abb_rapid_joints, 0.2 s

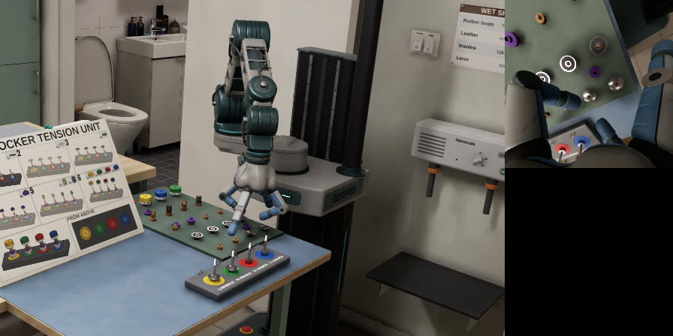R joints 73 -119 28 104 2 46 -58, 389 130 48, 4 1 -100, -24 97 0, 38, tips 0 -28 128, 124 0 138, 0 28 127, -124 0 138. Torso joints 586. Base. Camera 1753 1059 722, -78 -54 -31, -59 80 9
MoveAbsJ [72.6,-119.5,27.9,103.9,1.6,46.2,-58.0], vmax, fine, tool0;
g_MoveTo 37.9;
Set_thumb [0.0,-28.4,127.7];
Set_index [123.8,0.0,138.2];
Set_middle [0.0,28.5,127.3];
Set_ring [-123.8,0.0,138.3];
Set_torso [586.3];
Set_base [0.0,0.0,0.0];

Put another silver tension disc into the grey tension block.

MoveAbsJ [72.5,-119.3,28.5,104.0,1.5,45.5,-57.9], vmax, fine, tool0;
g_MoveTo 38.0;
Set_thumb [0.0,-27.9,127.7];
Set_middle [0.0,28.1,127.6];
Set_ring [-124.0,0.0,137.9];
